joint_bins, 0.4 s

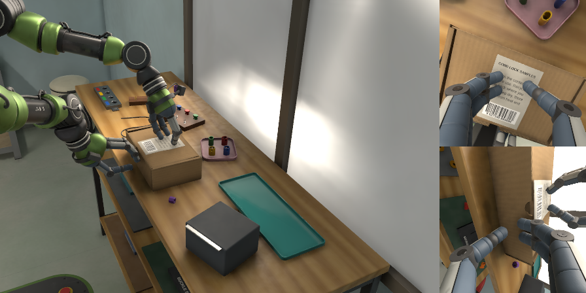R joints -53 -14 79 -17 -55 63, 374 -35 53, 84 -1 -54, 54 -1 84, 14, tips 0 -16 145, 12 15 146, -12 15 147. L joints -27 5 73 29 -48 113, 495 -9 89, 18 9 -98, 25 -97 -4, 29, tips 0 24 146, 12 -22 147, -12 -22 147. Torso joints 826. Base. Camera 117 -989 682, 42 75 -51, 88 -47 3

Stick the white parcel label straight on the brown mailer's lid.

128 128 127 126 130 130 29 128 128 128 128 128 128 128 128 128 121 110 148 127 132 133 62 128 128 128 128 128 128 128 129 129 128 128 128 128
